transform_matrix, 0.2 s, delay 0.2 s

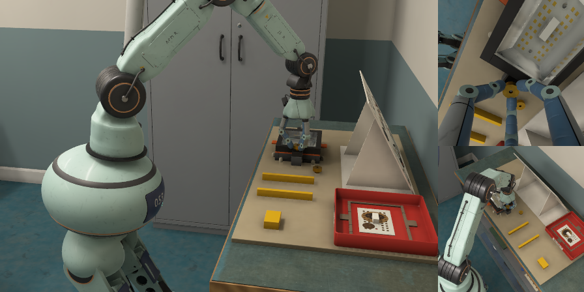R 437 270 77, 1 0 -100, 100 6 1, 21, tips 0 -19 146, 16 9 146, -15 10 146. Base. Camera 509 -1284 617, -19 92 -33, 98 20 1
matrix: -0.059 0.998 0.010 0.437 0.998 0.059 0.005 0.270 0.004 0.010 -1.000 0.077; gripper: 0.021; thumb: 0.000 -0.019 0.146; index: 0.016 0.009 0.146; middle: -0.015 0.010 0.146
base: 0.000 0.000 0.000

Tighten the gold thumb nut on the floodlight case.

matrix: 0.741 0.671 0.014 0.436 0.671 -0.742 0.003 0.270 0.012 0.007 -1.000 0.078; gripper: 0.006; thumb: 0.000 0.002 0.135; index: -0.009 -0.006 0.129; middle: 0.009 -0.006 0.128
